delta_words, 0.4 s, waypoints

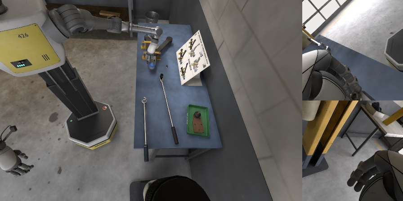R -577 831 88, 0 100 0, 60 0 -80, 43, tips 14 21 134, 25 81 135, 7 80 136, -11 81 131. L 45 928 965, -1 100 0, 34 0 94, 12, tips 16 -36 134, 26 -65 136, 6 -63 135, -11 -47 60. Base. Camera 1025, 6 87 50, 100 -7 0

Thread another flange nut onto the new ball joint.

R left 1 away 1 tipaway 0 open 1t500499500m500500500r500500500 L left 2 down 1 ccw 48 open 14t499505500i500492500m501491500r500502505 B500500500
